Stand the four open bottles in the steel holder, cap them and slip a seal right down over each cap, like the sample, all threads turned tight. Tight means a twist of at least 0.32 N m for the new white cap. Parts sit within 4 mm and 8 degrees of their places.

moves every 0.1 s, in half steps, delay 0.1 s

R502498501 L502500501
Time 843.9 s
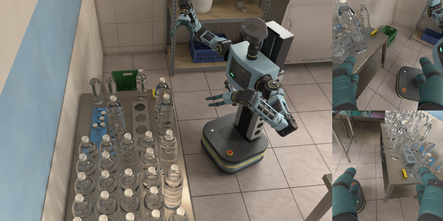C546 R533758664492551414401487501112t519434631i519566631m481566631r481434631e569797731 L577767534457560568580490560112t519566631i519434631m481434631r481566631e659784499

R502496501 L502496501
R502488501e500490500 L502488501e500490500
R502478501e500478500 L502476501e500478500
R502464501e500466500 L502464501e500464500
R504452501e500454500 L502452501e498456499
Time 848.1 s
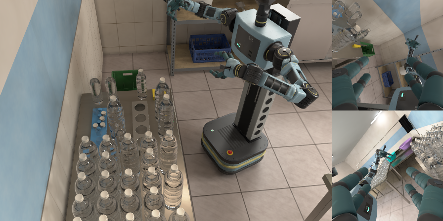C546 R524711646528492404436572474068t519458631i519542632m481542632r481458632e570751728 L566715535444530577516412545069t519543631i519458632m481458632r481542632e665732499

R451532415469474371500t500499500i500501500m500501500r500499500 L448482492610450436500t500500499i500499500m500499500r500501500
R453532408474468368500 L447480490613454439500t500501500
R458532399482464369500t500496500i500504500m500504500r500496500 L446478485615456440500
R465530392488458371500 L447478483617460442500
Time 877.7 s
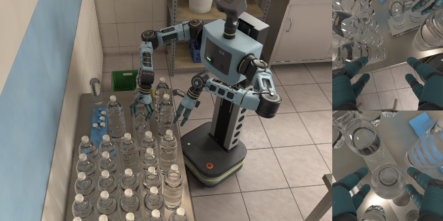C546 R474800528484591462409500540070t519457631i519544631m481543631r481457631e484744626 L525769497463591482518527595071t519543631i519456631m481456631r481544631e615722475

R498392506500502500500
R489382513500506500500e494450505
R463408545503522497500e493454523
R433442580506540495500
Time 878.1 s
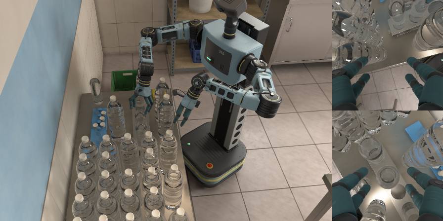C546 R473784529483591462409500541070t519457631i519543631m481543631r481457631e483738627 L525769497462591482518527595071t519543631i519456631m481456631r481544631e615722475

R405476609508552496500
R390492623508554496500
R381498624504546499500
R376498620502536501500e503494572
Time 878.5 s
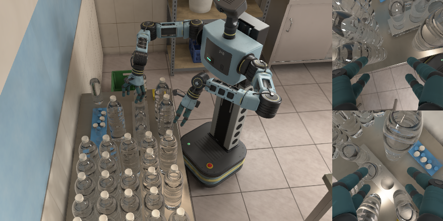C546 R460777543477592469421501562070t519457631i519543631m481543631r481457631e482734636 L525769497462591482518527595071t519543631i519456631m481456631r481544631e615722475

R373496617501522503500
R370494614499514502500
R372494613499512504500
R374498615499516504500
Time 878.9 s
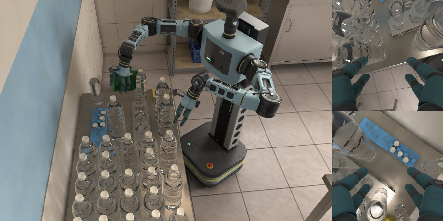C546 R440777562472592474432501574070t519457631i519543631m481543631r481457631e483734648 L525769497462591482518527595071t519543631i519456631m481456631r481544631e615722475

R380502615498522506500
R384504617498528506500e504498522
R394508609498530506500
R406508600498532506500
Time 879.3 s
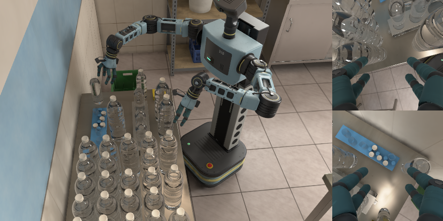C546 R422777578469592475439501579070t519457631i519543631m481543631r481457631e484734654 L525769497462591482518527595071t519543631i519456631m481456631r481544631e615722475

R429508580498526506500
R449504555501520504500
R473502531501512504500
hold
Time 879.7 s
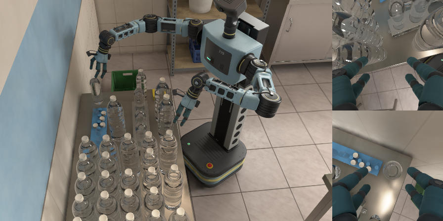C546 R405778595463591480453501588070t519457631i519543631m481543631r481457631e484734655 L525769497463591481518527595071t519543631i519456631m481456631r481544631e615722475

hold
hold
R494512498500500500500
R487528494
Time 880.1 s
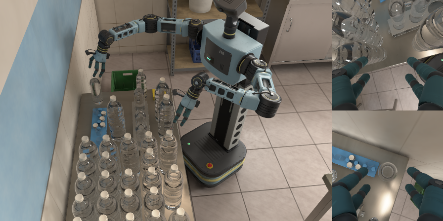C546 R404779597462590481456500590070t519457631i519543631m481543631r481457631e484734655 L525769497463591481518527595071t519543631i519456631m481456631r481544631e615722475

R484554491
R487574489500502500500
R491588495500502500500
R497590497
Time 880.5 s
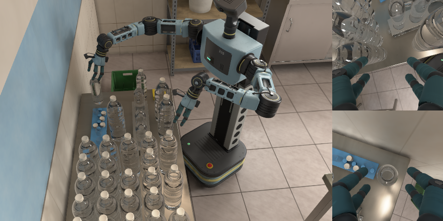C546 R401786595462591481456500590070t519457631i519543631m481543631r481457631e484737652 L525769497463591481518527595071t519543631i519456631m481456631r481544631e615722475

R502578501
R504562501e498516487
R504538501e497510489
R502518501
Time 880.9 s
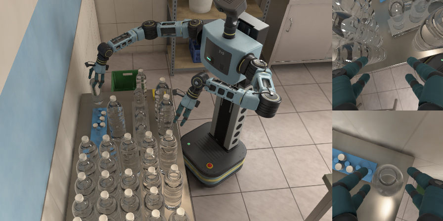C546 R400799595462591481456500590070t519457631i519543631m481543631r481457631e484742650 L525769497463591481518527595071t519543631i519456631m481456631r481544631e615722475

hold
hold
hold
Rt500507500i500494500m500494500r500506500
Rt500513500i500488500m500488500r500512500
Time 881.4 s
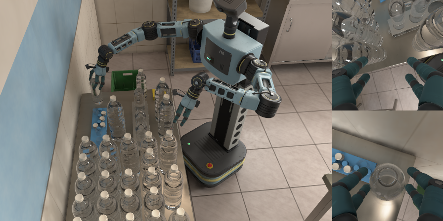C546 R400802595462591481456500590070t519457631i519543631m481543631r481457631e484742649 L525769497463591481518527595071t519543631i519456631m481456631r481544631e615722475

Rm500488500r500512500
Rt500512500i500488500m500488500r500512500
Rt500501500i500499500m500498500r500501500
Rt499504499i500493499m500492499r500506499
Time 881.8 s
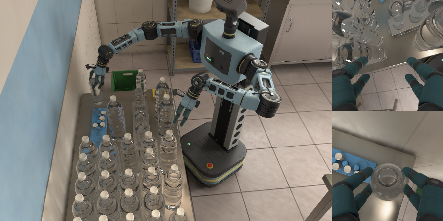C546 R400802595462591481456500590052t519466631i519535631m481535631r481466631e484742649 L525769497463591481518527595071t519543631i519456631m481456631r481544631e615722475

Rt499508498i500487497m500486497r500512497
Rt500510498i500485497m500485497r500515497
R504496501r500514497
R504486501i500488498
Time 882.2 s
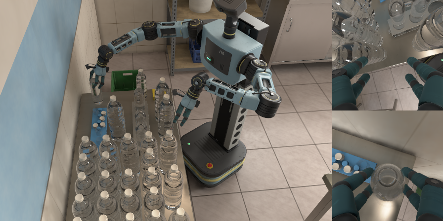C546 R400802595462591481456500590049t519468631i519533631m481533631r481468631e484742649 L525769497463591481518527595071t519543631i519456631m481456631r481544631e615722475

R504474501i500488498
R502448501r500512498
R508424496500498500500
R527410481500488500500
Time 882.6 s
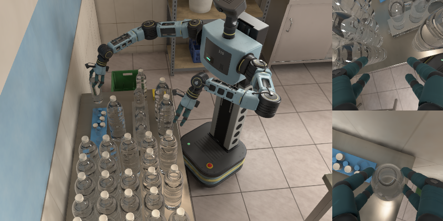C546 R400801595462591481456500590047t519469630i519532631m481532631r481469631e484741650 L525769497463591481518527595071t519543631i519456631m481456631r481544631e615722475

R553412458500476500500
R585436430500462500500
R608460408501450498500e501488511
R627478397501442498500e499494504
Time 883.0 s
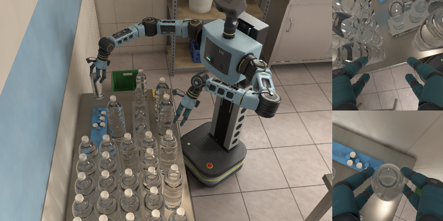C546 R406787590464591478447500585047t519469630i519532631m481532631r481469631e484738653 L525769497463591481518527595071t519543631i519456631m481456631r481544631e615722475

R636480394501438498500e500494500
R639478397501436498500e498496493
R642476400501436498500e497500484
R642480408501434498500e495502477
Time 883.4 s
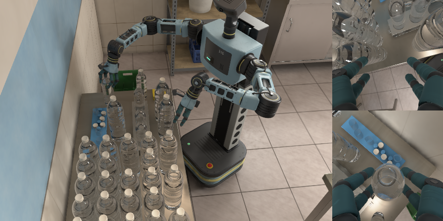C546 R426784573473591468423499564047t519469630i519532631m481532631r481469631e484737654 L525769497463591481518527595071t519543631i519456631m481456631r481544631e615721475

R643486417501432498500e496502480
R642496429499428497500e496506480
R638504441498428499500e497510482
R625510455496432499500e498510487
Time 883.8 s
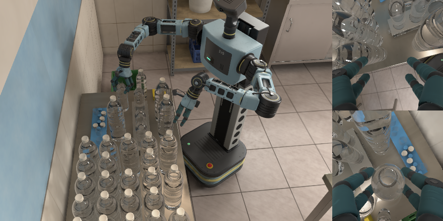C546 R449782559487591462405499532047t519469630i519532631m481532631r481469631e484737652 L525769497463591482518527595071t519543631i519456631m481456631r481544631e615722475

R608512469496440499500
R581512481496452499500
R558508489498466499500
R533504494
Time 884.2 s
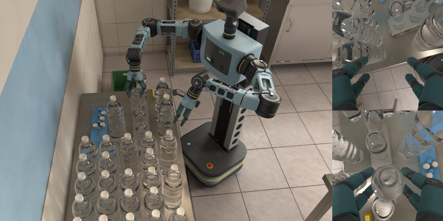C546 R467784553501591458400499497047t519469631i519532631m481532631r481469631e484738651 L525769497463591482518527595071t519543631i519456631m481456631r481544631e615722475

hold
hold
hold
hold
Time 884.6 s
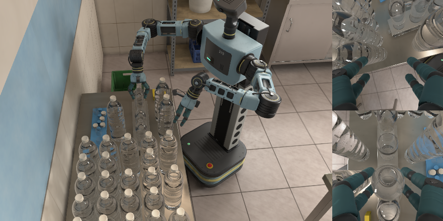C546 R471785552504591458401500489047t519469631i519532631m481532631r481469631e484739650 L525769497463591482518527595071t519543631i519456631m481456631r481544631e615722475

R502506501498498499500
R503516499
R503530499
R503538499
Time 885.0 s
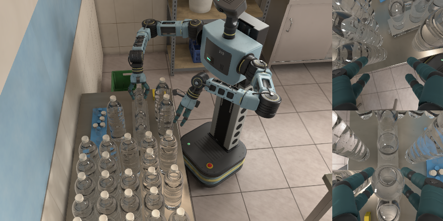C546 R471786552505590458401500489047t519469631i519532631m481532631r481469631e484740650 L525769497463591482518527595071t519543631i519456631m481456631r481544631e615722475

R504546501
R502548501500500500500
R503546503
R501538503
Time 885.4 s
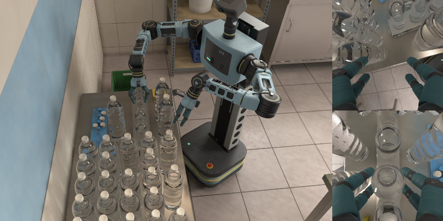C546 R471793551505590458401500488047t519469630i519532631m481532631r481469631e484742650 L525769497463591482518527595071t519543631i519456631m481456631r481544631e615722475

R503530503
R504520501
R504512501
hold
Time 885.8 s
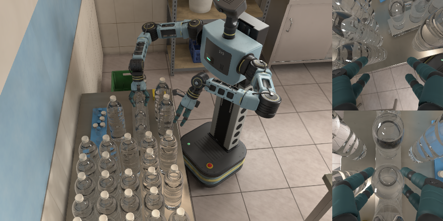C546 R471800551505590458401500488047t519469631i519532631m481532631r481469631e484745649 L525769497463591482518527595071t519543631i519456631m481456631r481544631e615722475

R501498503
hold
hold
R502500501t500504499i500494499m500493499r500506499
